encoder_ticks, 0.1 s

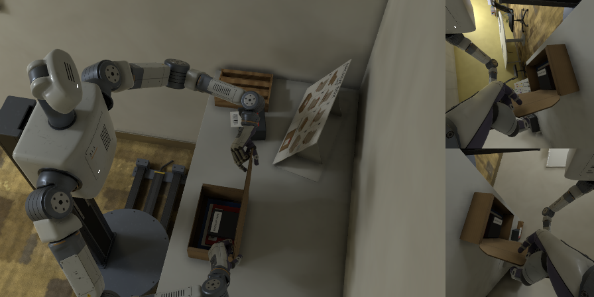R joints 37 39 -35 83 108 -77 -140, 566 -150 220, 53 60 -60, -75 66 0, 19, tips 15 23 124, 15 72 125, 6 43 74, -10 40 66, -22 39 59. L joints 35 42 -34 83 110 -77 -141, 562 173 220, 54 -59 -60, 74 68 0, 19, tips 15 -23 124, 16 -71 125, 6 -43 74, -10 -40 66, -22 -40 59. Torso joints 769. Camera 686 -720 1793, -13 51 -85, 98 20 -3
2467,2493,1651,2990,3277,1174,458,19,15,23,124,15,72,125,6,43,74,-10,40,66,-22,39,59,2450,2526,1664,2997,3299,1175,445,19,15,-23,124,16,-71,125,6,-43,74,-10,-40,66,-22,-40,59,769

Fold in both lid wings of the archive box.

2466,2493,1651,2990,3277,1173,457,14,15,26,124,15,69,125,6,44,75,-10,40,66,-21,39,60,2450,2526,1664,2997,3299,1175,445,13,15,-27,124,15,-65,126,6,-44,75,-10,-40,67,-21,-40,59,769
